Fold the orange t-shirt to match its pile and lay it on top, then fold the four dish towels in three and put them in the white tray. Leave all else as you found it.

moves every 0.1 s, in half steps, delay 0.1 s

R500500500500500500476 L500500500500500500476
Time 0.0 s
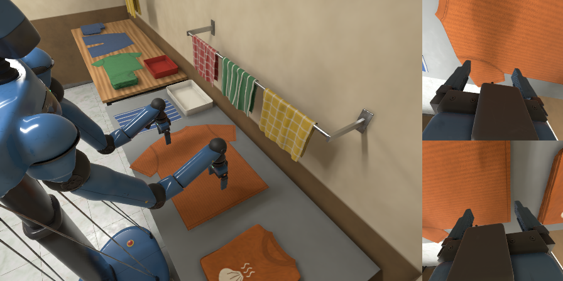C545 R504744425500600500552500415094e442703378 L430748505500600500552500415094e369712458

R498500496500504500500 L496500498500496500500
R493500493500512500500 L491500495500488500500
R489502487500518500500 L485502491500482500500
R487504485500522500500 L483504492500480500500
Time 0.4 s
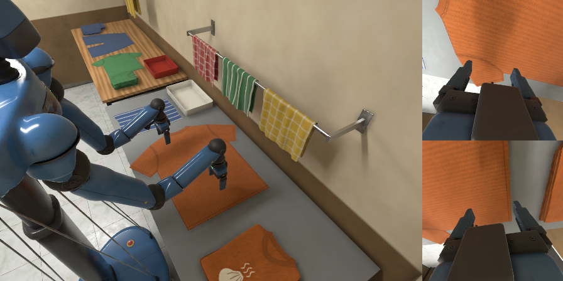C545 R503744424500600500545500411074e440704377 L428748504500600500559500419074e368713457

R484504483500524500500 L481504492500478500500
R484504483500526500500 L479504490500474500500
R484504481500528500500 L479506490500472500500
R482504480500530500500 L477506488500472500500
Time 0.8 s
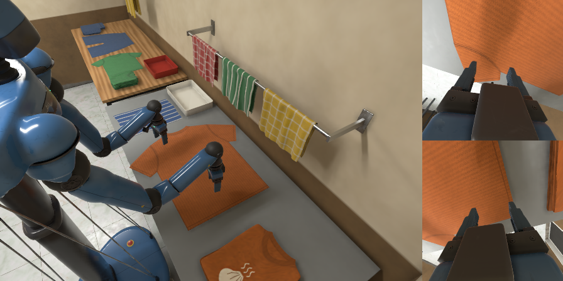C545 R499745420500600500526500403070e437706374 L424749502500600500574500432070e364714454

R480506480500532500500 L477506488500470500500
R480504478500534500500 L475506486500470500500
R480504478500534500500 L475506486500468500500
R480506478500534500500 L473506486500466500500
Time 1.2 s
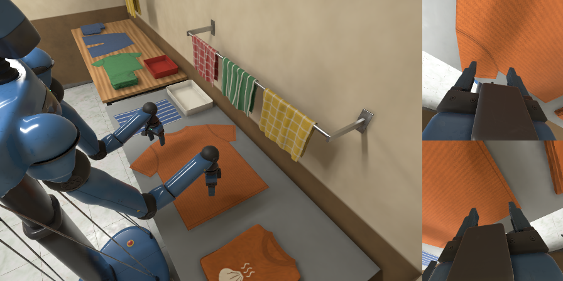C545 R495746415500600500501500400070e432709370 L418751499500600500588500452070e359715451

R480508476500536500500 L473506488500466500500
R480506476500536500500 L473506486500466500500
R480504476500536500500 L473506486500466500500
R480506476500536502500 L473506486500466500500
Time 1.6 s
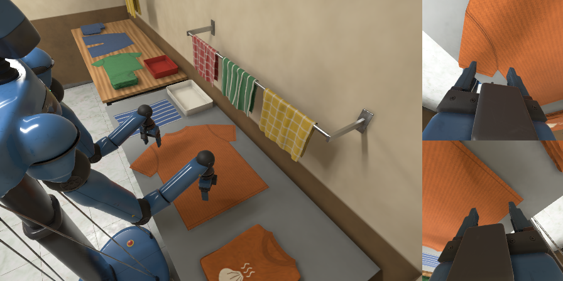C545 R490748410501600500473500404070e427712366 L412752496500600500597500477070e354716447

R480506476500536502500 L473508486500466500500
R478506478500536500500 L475506486500466500500
R480506478498536500500 L475506486500466500500
R482506478498534500500 L475506486500468500500
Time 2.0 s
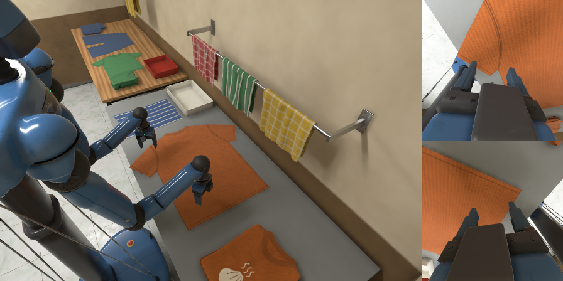C545 R486749405500600500447500415070e422714362 L406754493500600500600500503070e348717442

R480504478500532500500 L475506488500470500500
R482504480500532500500 L475506488500470500500
R482506480500530500500 L477506488500470500500
R484506481500528500500 L479506490500472500500
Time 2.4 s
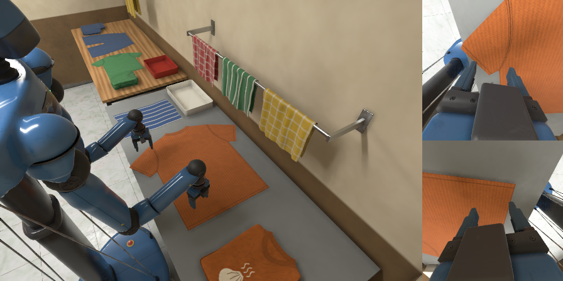C545 R481750400500600500428500431070e418715358 L401755491501600500596499527070e344716438

R484504483500526500500 L481504490500476500500
R487504485500524500500 L481504490498478502500
R487504485500522500500 L483504492500480502500
R489502487500520500500 L485504493500482500500
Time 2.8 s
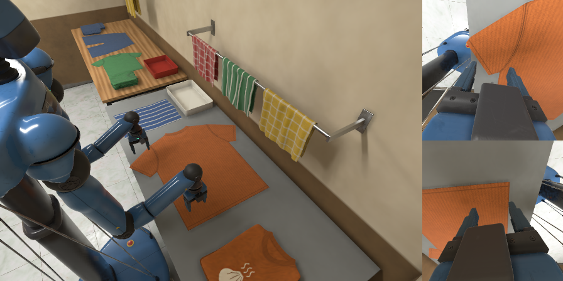C545 R478751397500600500416500446070e414716356 L397756489500600500590500544070e341716435

R493500491500514500500 L491502495500488500500
R498500496 L496500498500494500500
hold
hold
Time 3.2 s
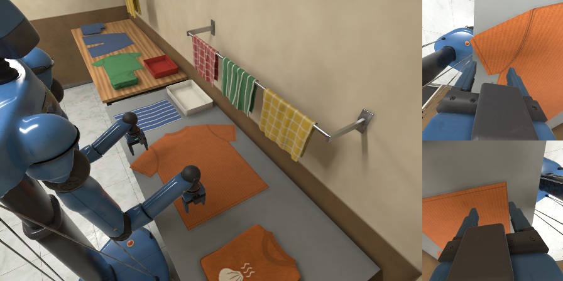C545 R477751395500600500412500452070e413716355 L396756488500600500587500549070e340716434

R500504500 L500504500
R498526500 L498522498
R496550498 L498542496
R496568496 L496558496
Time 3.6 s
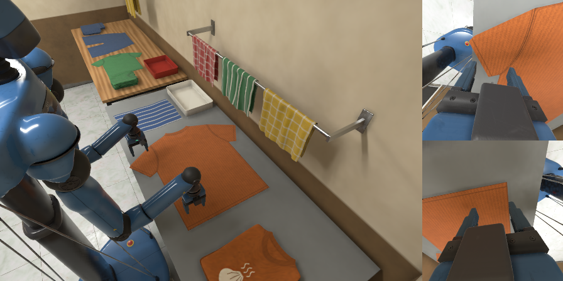C545 R477757396500600500413500451070e411716354 L395762488500600500587500549070e339716433

R496580496 L496568496
R496586496 L496572496
R496584496 L496570496
R496574496 L496562496
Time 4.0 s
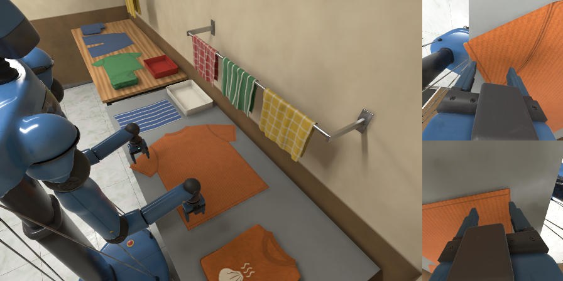C545 R476776395500600500413500451070e409716352 L394777487500600500587500549070e337716431

R496558498 L496550496
R498532500 L498528498
R498508500
hold
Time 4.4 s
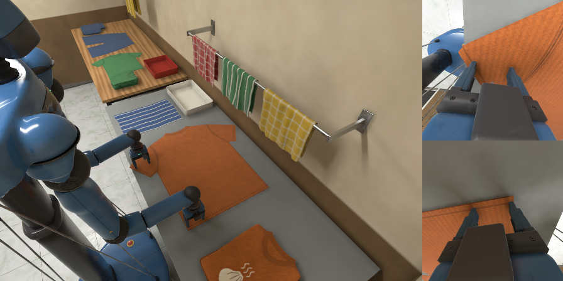C545 R476784395500600500413500451070e408716352 L394784487500600500587500549070e337715431

hold
R500500500
R500502500 L500502500
R500504500 L500504500
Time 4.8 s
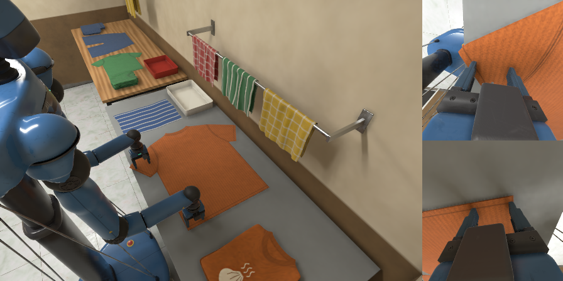C545 R475785394500600500413500451070e408716352 L394785487500600500587500549070e337715431

R500504500 L500506500
R500504500 L500506500
R500504500 L500504500
R500504500 L500504500
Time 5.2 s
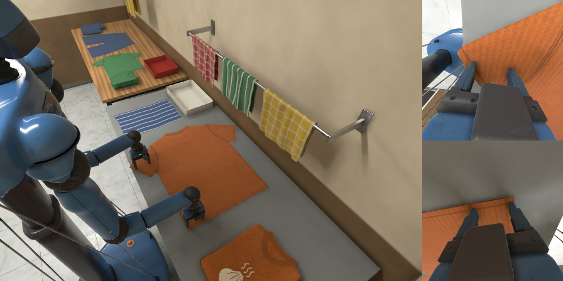C545 R476786395500600500413500451070e408716352 L394786487500600500587500549070e337716431

L500506500
R500502500 L500508500
hold
hold
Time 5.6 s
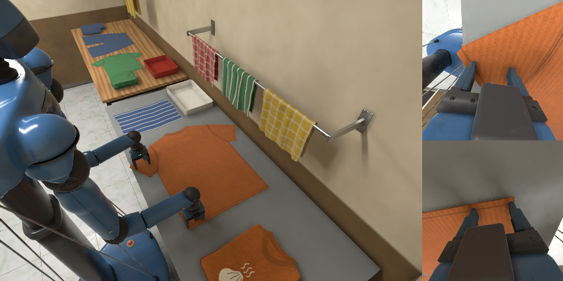C545 R476786394500600500413500451070e409716352 L394786487500600500587500549070e337715432

R502502500498498500490 L500508500500500500490
R506502503498498500490 L504508504500500500490
R511502507500500500490 L511506505500500500490
R515504509 L515506509
R517504510500500500490 L517506508
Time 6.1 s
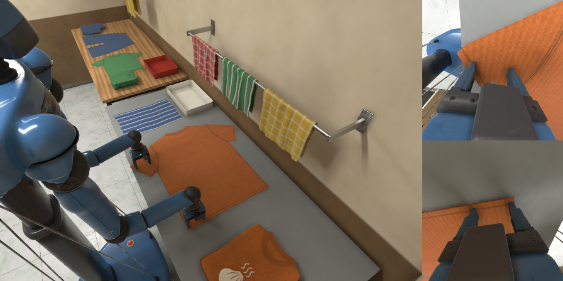C545 R477786395501600500413500451061e410716353 L395786487500600500587500549063e339716433

R515502509500500502490 L515506509500500500490
R515502509500500502490 L515506509500502500490
R515502509500500500490 L515506509500502500490
R515504509500500500490 L515506509500500500490
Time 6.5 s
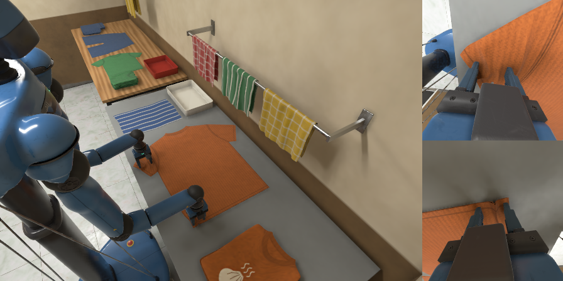C545 R480786397500600500413500451041e414716355 L399786489500600500588500548050e341716435

R509504505500500500490 L509506505500500500490
R504502504500500500490 L504506502500500500490
R502502502500500500490 L502506500500500498490
R500504500500500500490 L500506500498500500490
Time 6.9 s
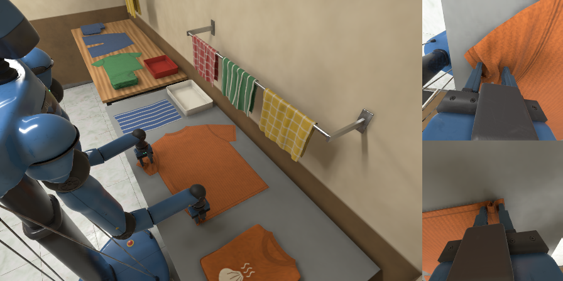C545 R482786398500600500413500451021e415716356 L400786490500600500587500548040e342716436

R500504500498500500490 L500506500500500500490
R500504500498500500491 L500506500500500500490
R500504500500500500495 L500506500500500500490
R500504500500500502495 L500506500500500500490
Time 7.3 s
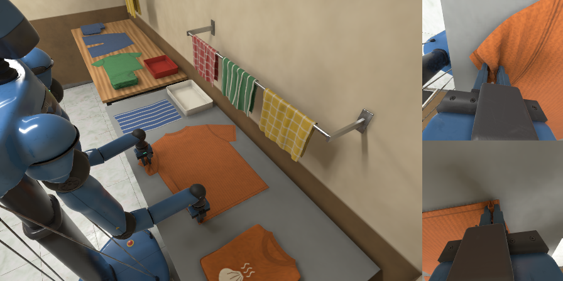C545 R482786398501600500413500451005e415716356 L400786490500600500587500549020e342716436

L500506500500500500490
R500504500500500500500 L500506500500500500494
L500506498500500500494
hold
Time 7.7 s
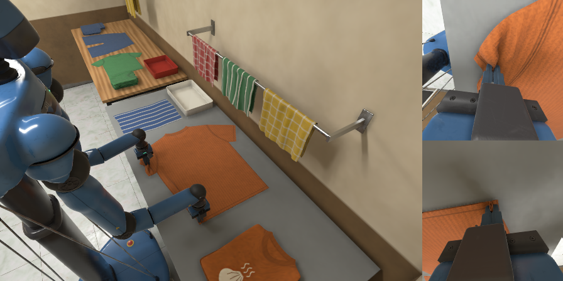C545 R482786398500600500413500451004e415716356 L400786490500600500587499549004e342716436

hold
hold
R498498498 L496500496498500500490
R494494497 L491496495
R491488495 L489490495
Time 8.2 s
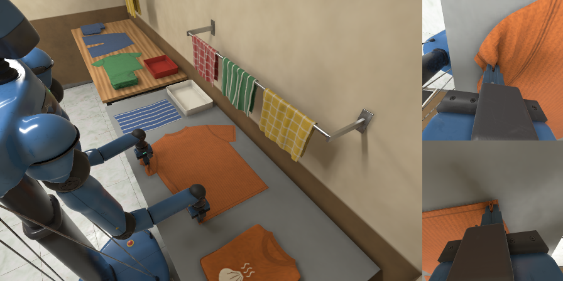C545 R481785398500600500413500451004e414716355 L400786490501600500587500549004e341716435

R487484493 L487486493
R485486491 L485486491
R485488493 L485486491
R491492495 L491492495500500502500
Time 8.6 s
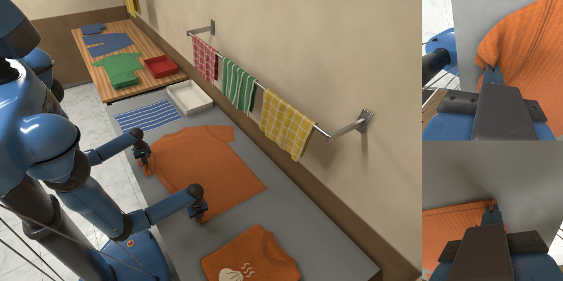C545 R479783396500600500413500451004e411716354 L397783488501600500587500549004e339716433

hold
hold
hold
hold
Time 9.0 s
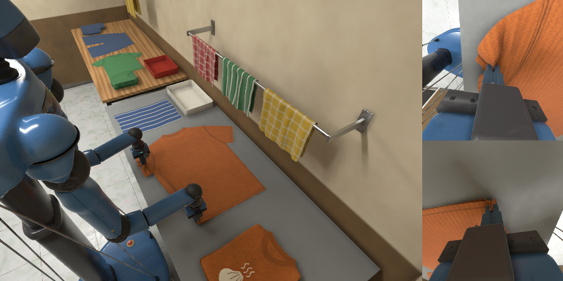C545 R478782396500600500413500451004e410716353 L396782488500600500587501549004e339716433

R498500498 L496500498
R489498495 L489498495
R483498490 L483498490
R477500486 L477498488
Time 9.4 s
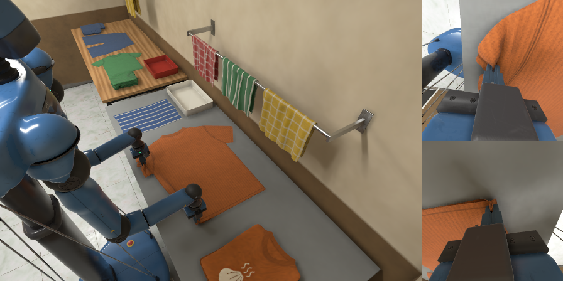C545 R476782395500600500413500451004e408716352 L395782487500600500587500549004e337716431

R474500484 L475500486
R472498485 L472500485
R470498485 L470498483
R470500483 L468498483
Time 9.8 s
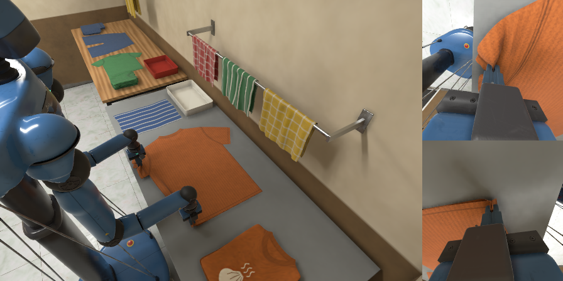C545 R471782392500600500413500451004e402717348 L389782484500600500587500549004e333714426

R468500481500500502500 L468500481
R466498481 L466500481
R464498481 L464498481
R464500479 L464500479
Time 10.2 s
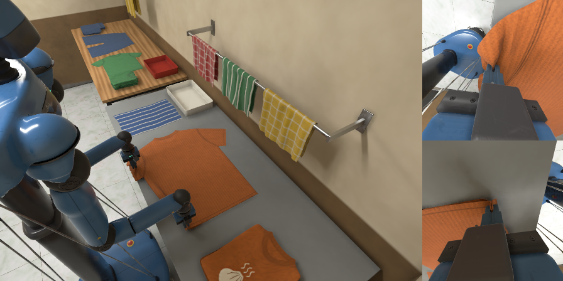C545 R463781388499600500413500451004e396716344 L382782480500600499587500549004e328712420

R464500479 L466500481
R464500479 L479500488
R466500481
R479500488
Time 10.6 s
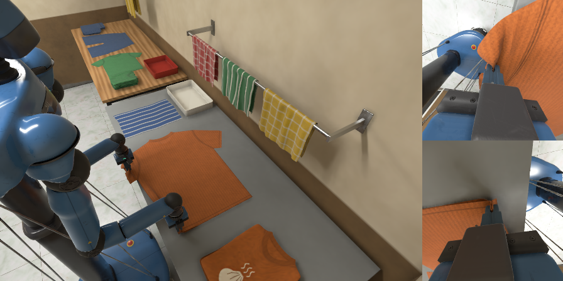C545 R455781383500600500413500451004e388715339 L376782476500600500587500549004e326710415

hold
hold
hold
hold
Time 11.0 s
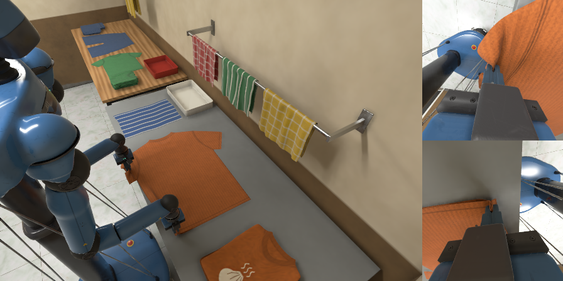C545 R454781382499600500413500451004e387714338 L376782476500600500587501549004e326710416

hold
hold
hold
R489500495497500506500 L485498491497500506500
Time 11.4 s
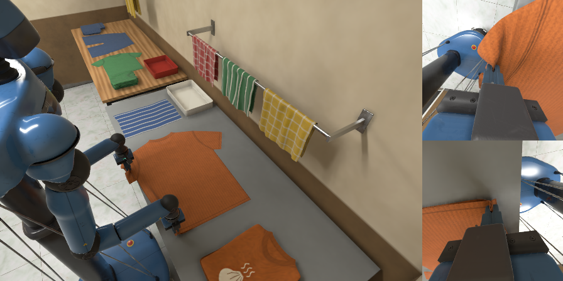C545 R453781382499600500413500451004e387714338 L376782476500600500587500549004e326710416

R481500490493500511500 L470498483491500515500
R475500486491500515500 L462500479488502521500
R472500483490502519500 L458500478486502525500
R474498484490502517500 L460498478486500523500
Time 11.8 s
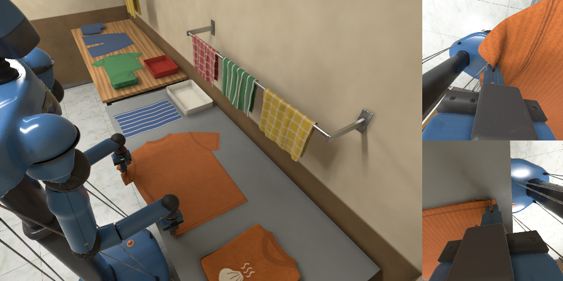C545 R448782379488599494413487452004e389715339 L368782472485599492586517547004e327711416

R479498488491500513500 L468498481490500519500
R487500493495500509500 L481498490495500513500
hold
hold
